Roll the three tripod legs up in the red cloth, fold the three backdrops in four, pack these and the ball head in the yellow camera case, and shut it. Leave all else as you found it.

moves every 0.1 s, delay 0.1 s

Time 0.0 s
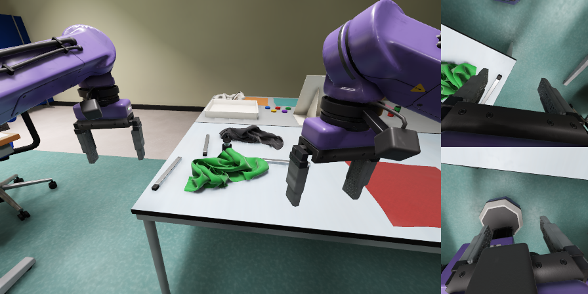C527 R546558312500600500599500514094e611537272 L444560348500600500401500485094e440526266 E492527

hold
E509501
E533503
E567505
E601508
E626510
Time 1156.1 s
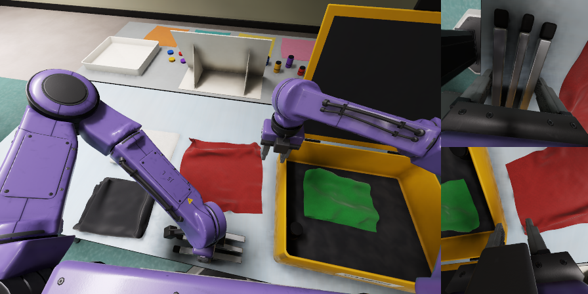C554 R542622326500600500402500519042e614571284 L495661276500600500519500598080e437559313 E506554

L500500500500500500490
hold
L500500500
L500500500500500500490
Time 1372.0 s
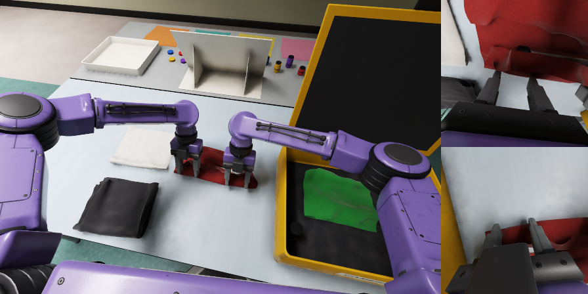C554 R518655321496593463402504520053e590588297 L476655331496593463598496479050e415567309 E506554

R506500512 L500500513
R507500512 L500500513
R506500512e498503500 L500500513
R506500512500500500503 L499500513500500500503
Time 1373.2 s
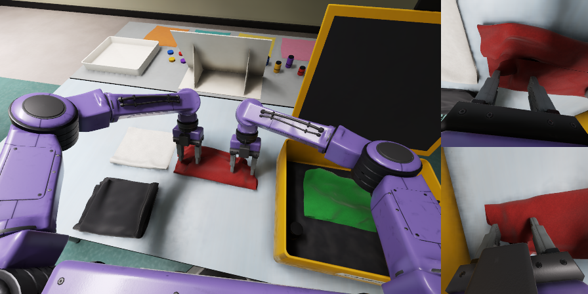C554 R523655333496593463402504520059e586588298 L476655345496593462598496479053e423570312 E506554

R503499510503500500500 L499499511504500500500
R501497509506500500495 L497497510507500499495
R500491508511500499500e510496498 L496492510511500499500
R499485507514500498494 L494486510513500498496
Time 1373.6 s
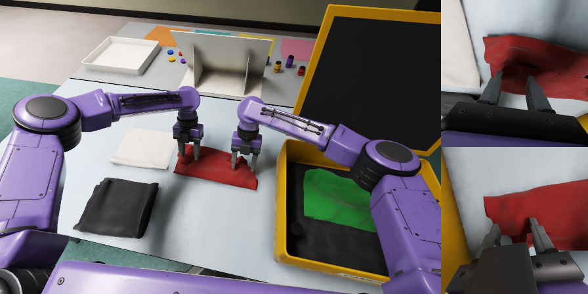C554 R524655337496594466402503520054e586588298 L475655348496594466598497479045e423571312 E506554

R498480506515500498500 L494481508514500498500
R498478506514500498500 L493479507513500498500
R498481504510500499500 L494482505511500499500
R499486503507500499500 L496487504508500499500
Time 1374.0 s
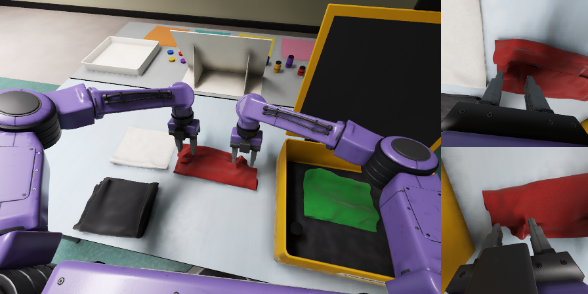C554 R524648339498598482402502520051e590584298 L473649351498598481598498478041e417566310 E506554

R499492501 L498493502
hold
hold
hold
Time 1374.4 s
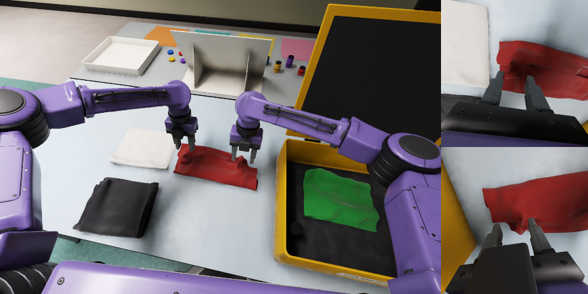C554 R523646339499599486402501520051e591581298 L472646352499599486598498478041e413563308 E506554

R500501501501500500497 L499501501500500501500
R500502502502500500492 L498502502501500501500
R499505504503500500500 L497505504503500502500
R499508506505499500494 L495508506506499502500
R498511508506499500500 L493510508507499503500
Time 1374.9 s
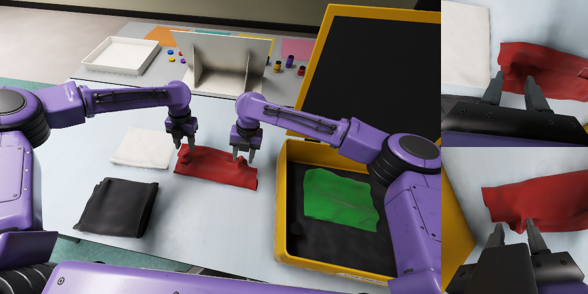C554 R523646340499599487402501520043e591582298 L472647352498599487598499478041e414563308 E506554

R498512510507499499495e498511499 L492512510508498504503
R498512510507499499500e498510499 L492512510508498504500
R498511509507499499500 L493511509508499504500
R498508507506499500500 L494508507506499503500
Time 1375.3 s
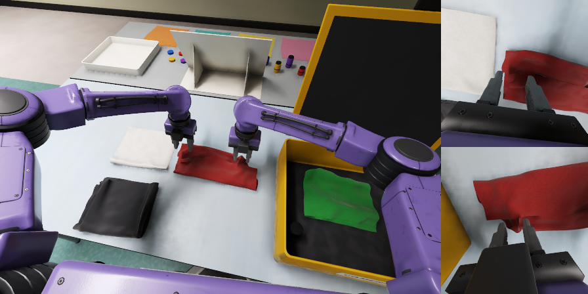C554 R523650343499600494402501519032e591585297 L470651355494600495598505480044e414564308 E506554

R499506505 L496505505504499502500
R499503503502500500500
R500501501501500500497
L500501500501500500500
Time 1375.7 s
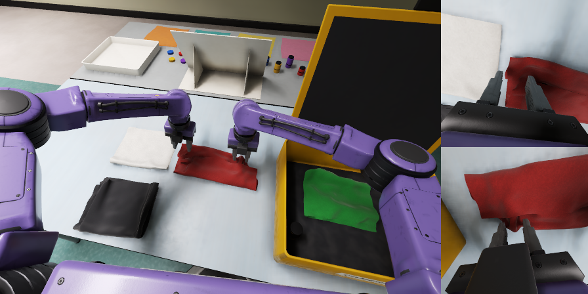C554 R522653345500600499402500519032e590586297 L468653357491600501598509481044e414564308 E506554

hold
hold
hold
hold
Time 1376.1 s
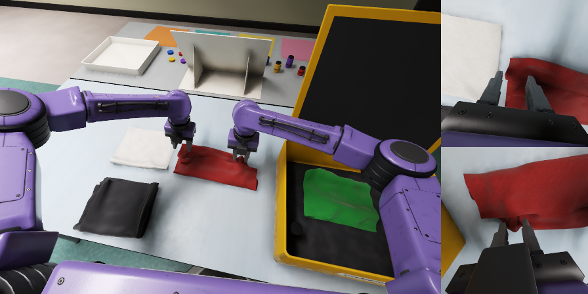C554 R522653345500600500402500519029e590586297 L468653357491600502598509481044e414564308 E506554

hold
R500501500 L500500500
R500502501 L500501500
R501505501 L500503500
R501507501 L500506501
R501509501 L500508501
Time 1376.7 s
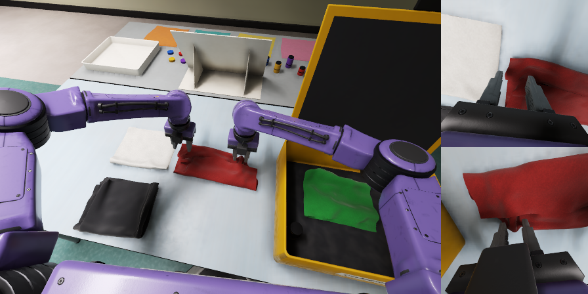C554 R522653345500600500402500519029e590586297 L468654357491600502598509481044e414564308 E506554

R501510501 L500509501e502508502
R501511502 L500509501e502508502
R501511502 L500509501e502508502
R500510502 L500508501
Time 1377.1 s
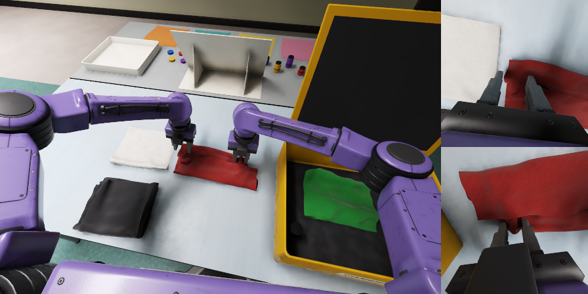C554 R523656345500600500402500519029e590587297 L468656358491600501598509481044e414566309 E506554

R500509501 L500508500
R500507501 L500506500
R501505500 L500504500
hold
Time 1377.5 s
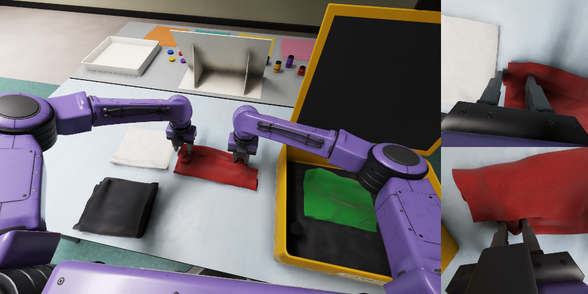C554 R523659346500600500402500518029e589589297 L468659358491600502598509481044e415567309 E506554

L500501500
hold
hold
hold
R500500500500500499495
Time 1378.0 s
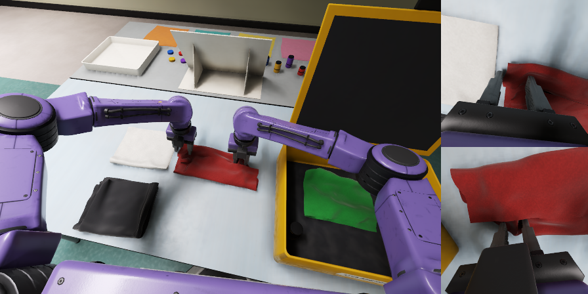C554 R523660346500600500402500519029e589589297 L468659358491600502598509481044e415567309 E506554

hold
hold
hold
hold
hold
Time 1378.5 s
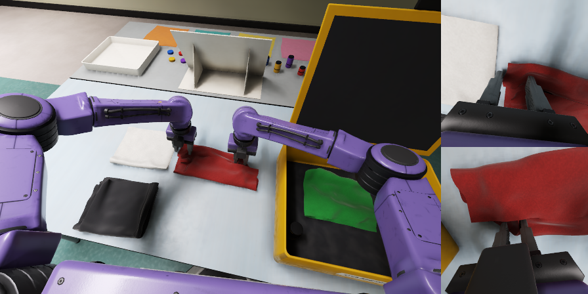C554 R523660346501600500402501519024e589589297 L468659358491600502598509481044e415567309 E506554

hold
hold
hold
hold
hold
hold
hold
hold
hold
hold
hold
hold
hold
hold
hold
hold
hold
hold
hold
hold
hold
hold
hold
hold
hold
hold
hold
hold
hold
hold
hold
hold
hold
hold
hold
hold
hold
hold
hold
hold
hold
hold
hold
hold
R500500500500500500494
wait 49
R500500500500500500494
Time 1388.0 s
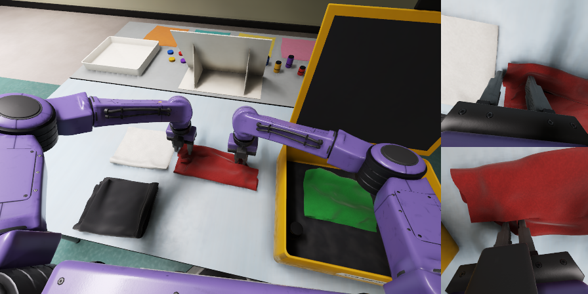C554 R523660346501600500402501519018e589589297 L468659358491600502598509481044e415567309 E506554

hold
hold
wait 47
R500500500500500500496
hold
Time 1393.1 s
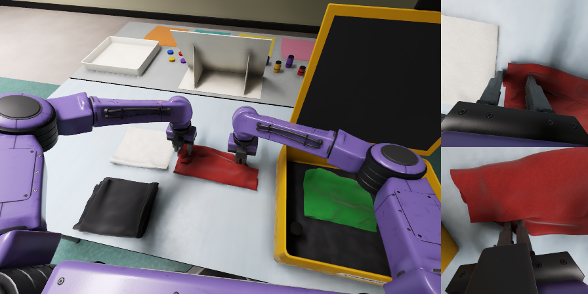C554 R523660346501600500402501519012e589589297 L468659358491600502598509481044e415567309 E506554

R500500500500500500497
hold
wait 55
L500501500
L500502500
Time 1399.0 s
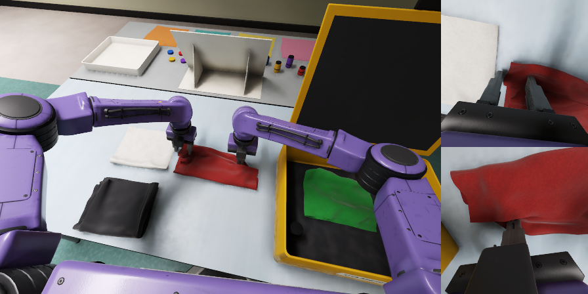C554 R523660346501600500402501518002e589589297 L468659358491600502598509481044e415567309 E506554

L500503500
L500503500
L500503500
L500503500500500500495
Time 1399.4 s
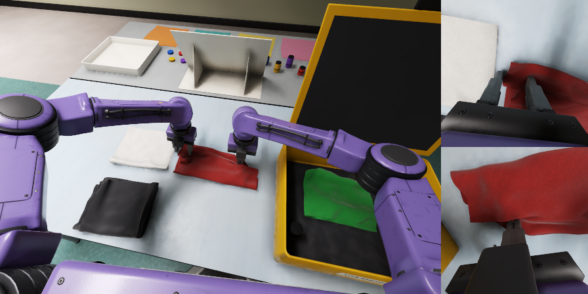C554 R523660346501600500402501518002e589589297 L468660358491600502598509481044e415568309 E506554

L501503500
L503502500500500500494
L503502499
L504502499500500500496
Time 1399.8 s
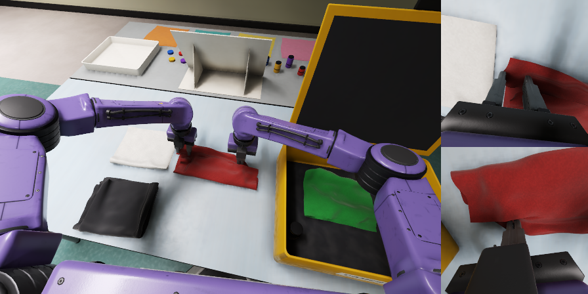C554 R523660346501600500402501518002e589589297 L468661358491600502598509481034e415568309 E506554

L504502499
L504502499500500500495
L504502499
L504502499500500500495
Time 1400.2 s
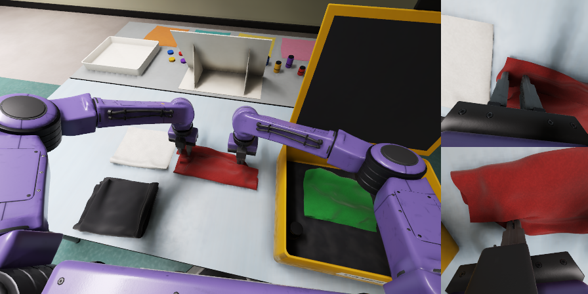C554 R523660346501600500402501518002e589589297 L469661358491600502598509481024e416568310 E506554

L504502499
L504502499500500500496
L504502500
L504502500500500500495
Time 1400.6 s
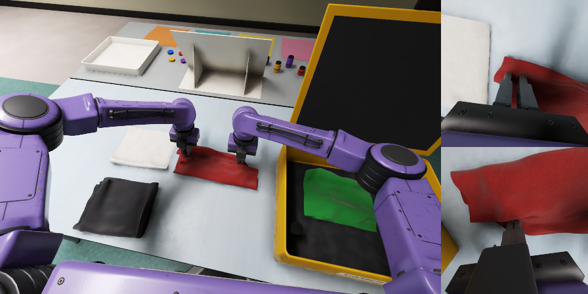C554 R523660346501600500402501518002e589589297 L470661358491600502598509481015e417568310 E506554

L504502500
L503502499500500500497
L504502499
L503502499500500500495
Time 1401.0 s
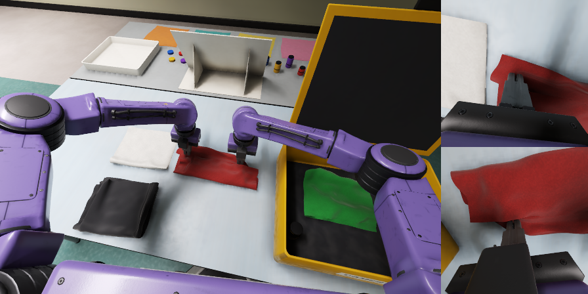C554 R523660346501600500402501518002e589589297 L472661358492600502598509481003e418568310 E506554

L504502499
L503502499
hold
hold
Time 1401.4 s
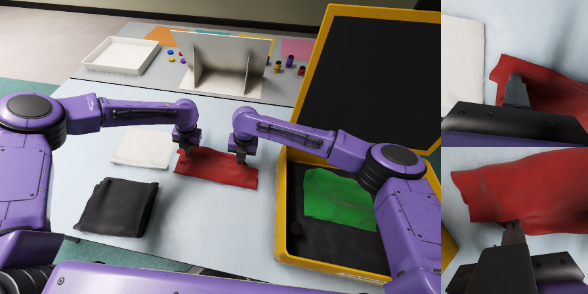C554 R523660346501600500402501518002e589589297 L473661357491600502598509481000e418568311 E506554

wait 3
L501499500
L501498500499500499510
L501495501499500499507
L501491501499500498508
L501488501499500497500
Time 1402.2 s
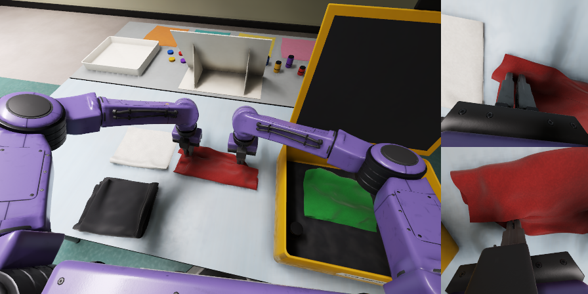C554 R523660346501600500402501518002e589589297 L473661357492600501598508481004e418568310 E506554

L501488501499500496511
L501491501
L501494502499500497514
L502497502
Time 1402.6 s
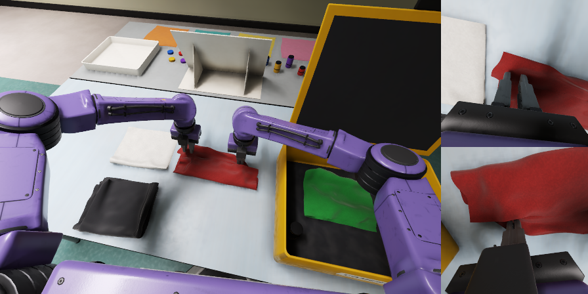C554 R523660346501600500402501518002e589589297 L473657358496600500598504481017e416566310 E506554

L502498502499500497513
L502499501
L502500501500500497500
L501502501
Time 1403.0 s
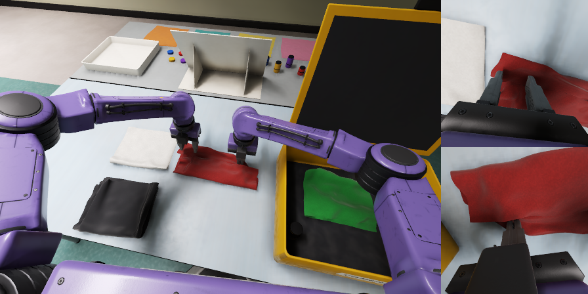C554 R523660346501600500402501518002e589589297 L474656358498600499598502481044e416567309 E506554

L501505500
L500508500
L500510500
L500509500
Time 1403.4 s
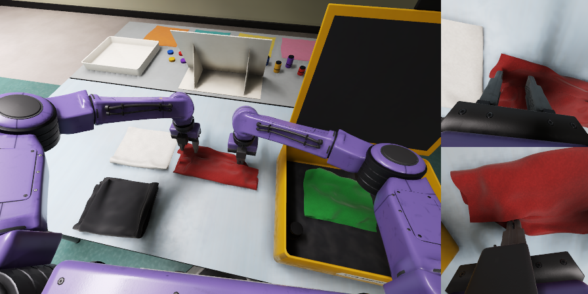C554 R523660346501600500402501518002e589589297 L474657358500600500598500481044e416567309 E506554

L501507500
hold
hold
hold
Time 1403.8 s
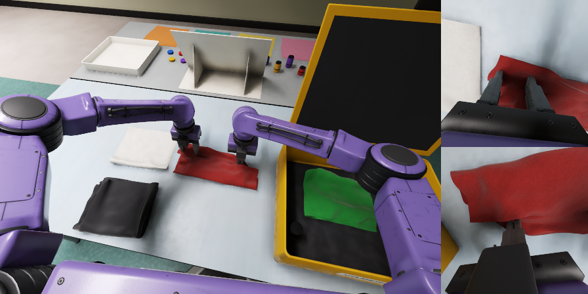C554 R523660346501600500402501518002e589589297 L474660358500600500598500481044e416569310 E506554

hold
L500501500
L500502500
L500503500
L500503500
L500504500
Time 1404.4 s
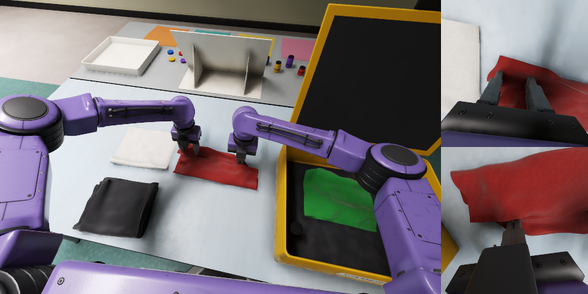C554 R523660346501600500402501518002e589589297 L474661358500600500598500481044e416569310 E506554

L500504500
L500504500500500500495
L501504500
L502504499500500500494
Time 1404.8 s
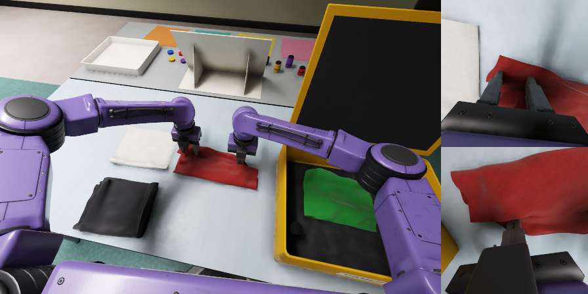C554 R523660346501600500402501518002e589589297 L474661358500600500598500481040e417569310 E506554

L502503499
L503503499499500500495
L503503499
L503503499499500500495
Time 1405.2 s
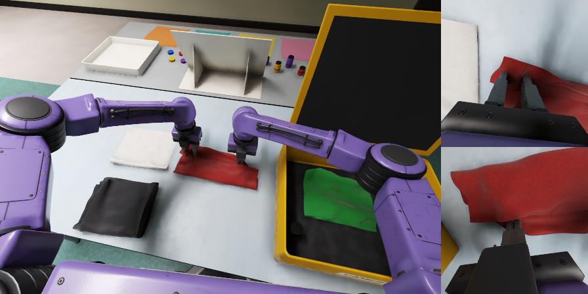C554 R523660346501600500402501518002e589589297 L475661358500600500598500481030e417569310 E506554

L503502499
L503503499500500500495
L503502499
L503503499500500500495
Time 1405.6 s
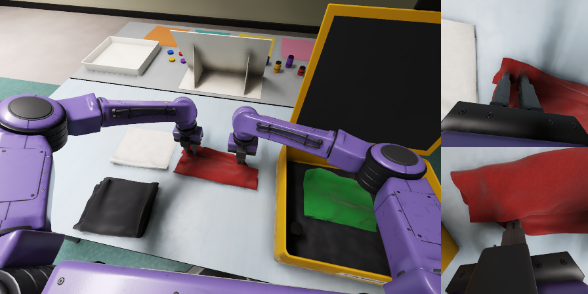C554 R523660346501600500402501518002e589589297 L476661358499600499598501481020e418569311 E506554

L504502499
L503503499500500499495
L504503499
L503503499500500500497
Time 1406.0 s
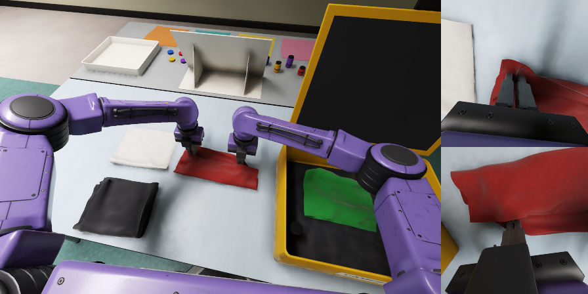C554 R523660346501600500402501518002e589589297 L477661358499600500598501481011e419569311 E506554

L503502499
L503503499499500500495
L503503499
L502503499
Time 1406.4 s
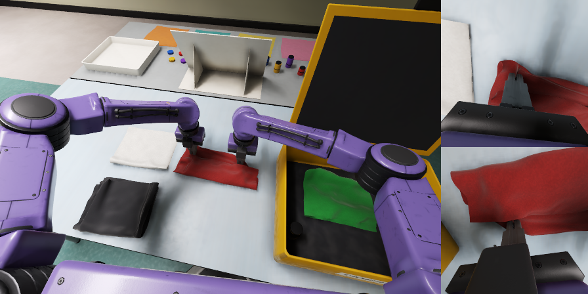C554 R523660346500600500402500519002e589589297 L478661358499600500598501481002e419569311 E506554

hold
hold
L501502499
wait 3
R501500501 L501501500500499500500
R501499502 L501499501
R501498503500501501500 L501497502
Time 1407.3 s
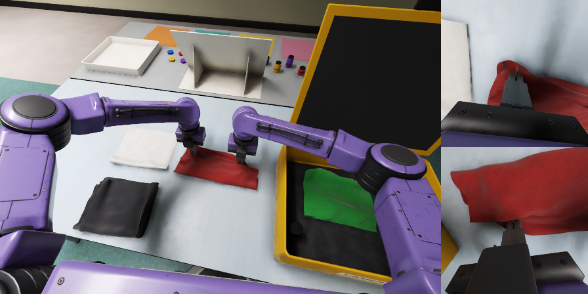C554 R523660346501600500402501518002e589589297 L478661358500600500598500481002e420569311 E506554

R501497504 L501494503
R501495505 L501492504
R501494505 L501490505
R501492506 L501489506500501500500
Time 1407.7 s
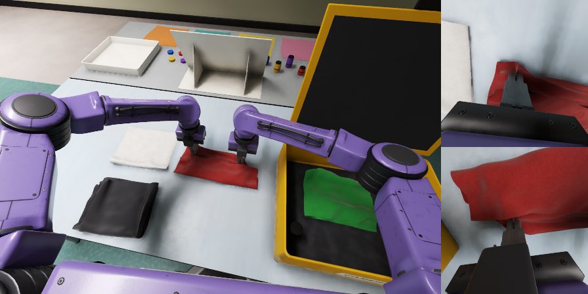C554 R523659347500600500402500519002e589588297 L478660358500600499598500482002e420568311 E506554

R501491507 L501488507
R501489508500501500500 L501488508
R501489508 L501488509501501500500
R501489507 L501489508
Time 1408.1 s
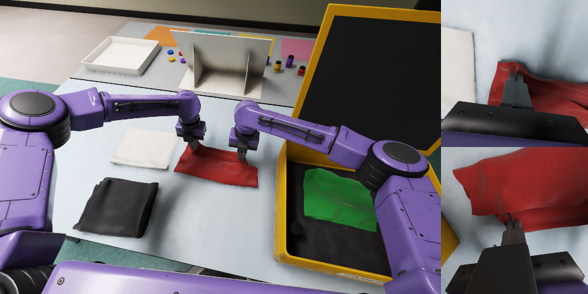C554 R524656349500600500402500520002e588587298 L479656360500600499598500481002e420567311 E506554

R501491506 L501492506
R501494505 L501494504
R501497503 L500497503
hold
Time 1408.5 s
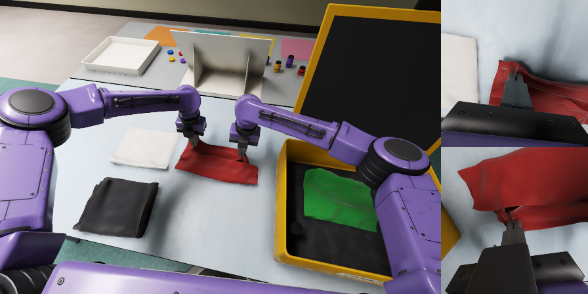C554 R524653352500600500402500520002e588585298 L479653363500600500598500480002e421566311 E506554

R500499500
hold
hold
R500499499501500500500 L500499499
R500498499 L500497499
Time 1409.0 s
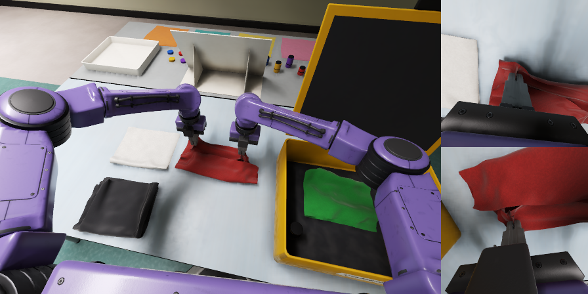C554 R524652352500600500402500520002e587585298 L479653363500600500598500480002e421566311 E506554

R500495497502501499500 L500494498502500500500
R500493496503501499500 L499491497503501499500
R499491494504500499500e507497498 L499489495504501499500
R499490493504500499500 L499488494504501499500
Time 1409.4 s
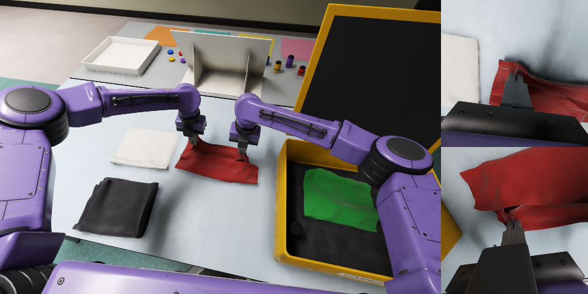C554 R524651351500600502402500521002e588584298 L479651363500600502598500480002e420565311 E506554

R499490492504500499500 L499487493504500499500
R499490491504500499500 L499487492504500499500
R498491491504500499500 L498488491504500499500e486494493
R498492491504500499500 L498489491504500499500
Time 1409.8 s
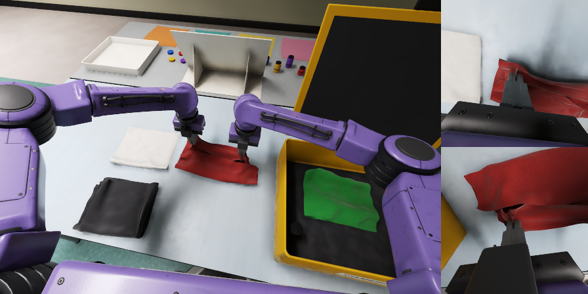C554 R523648349501600506402500521002e591583297 L479648360501600506598500479002e417561309 E506554

R498493490504500499500 L498490490504501499500
R498493490504500499500 L498490490504501499500
R498494489504500499500 L498491488504501500500
R498495489504500499500 L498492488503501500500
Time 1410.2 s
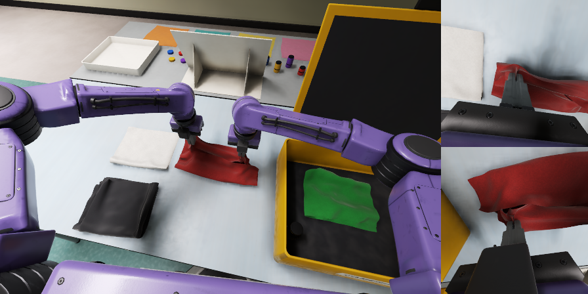C554 R523646346502599511402500521002e593581297 L478644357503599511598500479002e412559306 E506554

R498496489504500499500 L498492487503501500500
R498496489504500499500 L497494487503501499500
R498497488e504501498 L497495487503500499500
R497498487502500500500e504502498 L497497486503500499500
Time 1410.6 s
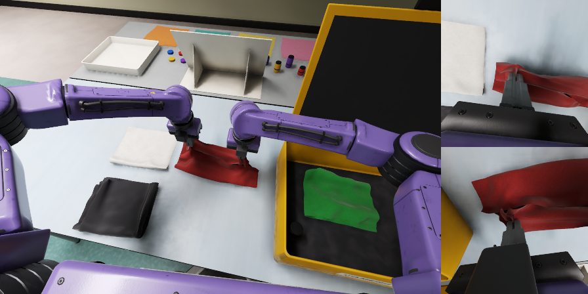C554 R522644342503599516402500521002e595579296 L477641353503599515597500478002e409557304 E506554

R497499487502501500500e504502498 L498497486503500500500
R498500488502501500500e503497499 L498498486
R498500488502501499500e503497499 L498498487502500500500
R498499490502501499500 L497499488
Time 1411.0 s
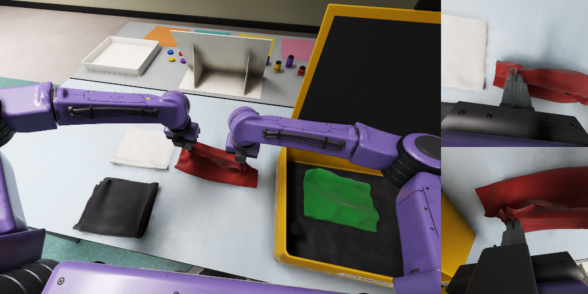C554 R521644338503598519402499521002e596579296 L476641349504598518597500478002e405556302 E506554

R498499492 L498499491501500500500
R499500494 L498499494
hold
L500500498
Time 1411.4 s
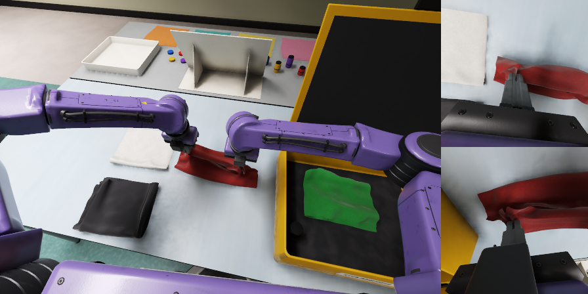C554 R521643335504598520402500522002e596578296 L476640346504598520597501478002e404555300 E506554

R500500500
hold
hold
hold
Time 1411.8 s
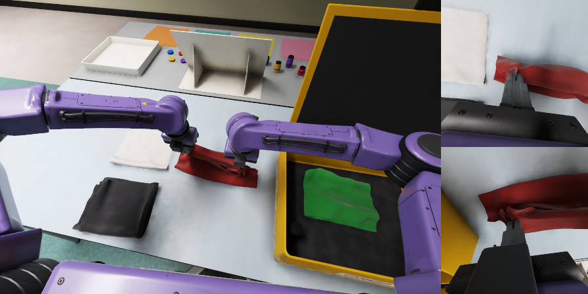C554 R521644335504598520402500522002e596578296 L475640345504598520598501478002e404555300 E506554

hold
R500500499 L500500499501500500500
R500500498501500500500 L499501497
R499501495 L499501494
R499501493 L498502492501500499500
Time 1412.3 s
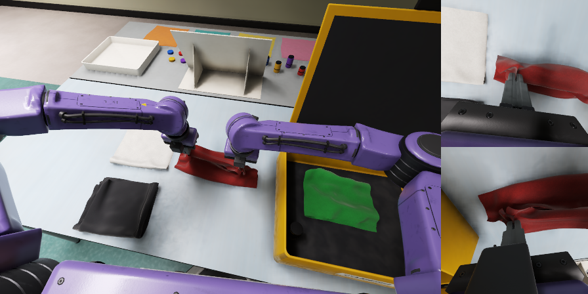C554 R521644335504598521403500522002e596578296 L475640345504598520597501478002e403555300 E506554

R498502491501500500500 L498502490
R498502490 L498504488502500499500
R498503490502500500500 L498504487
R498503490 L498505486502500500500
